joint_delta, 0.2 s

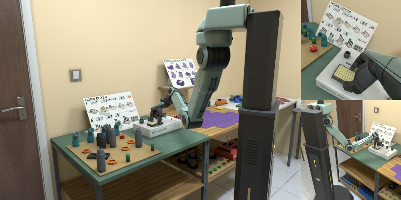R joints 46 27 86 27 -83 -21, 602 -360 93, 7 21 -98, 96 -28 1, 26, tips 20 23 149, 20 84 150, 8 54 76, -14 52 67. Torso joints 609. Base. Camera -232 968 584, 54 -82 -21, -84 -55 -2

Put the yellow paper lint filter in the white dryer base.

R500499495500506497485t501510499i501490498m500500501r500500500 B500500500
